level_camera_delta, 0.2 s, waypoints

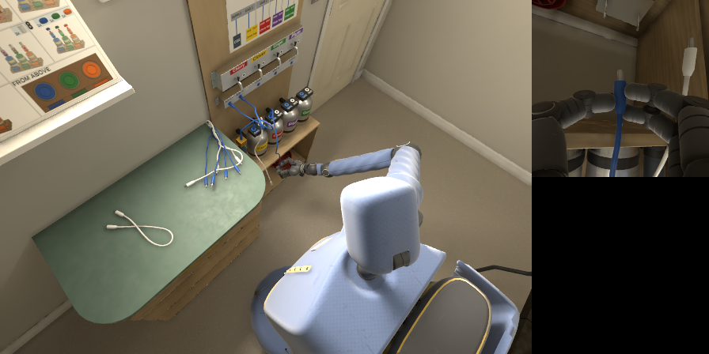R 162 1497 892, -74 57 37, -43 3 -90, 8, tips 0 -17 158, 15 14 160, -15 13 160. Base. Camera 1950, 4 88 48, 100 -5 0

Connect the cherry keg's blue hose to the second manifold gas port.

R529471492504492500492t500512493i500488494m500490495 B500500500
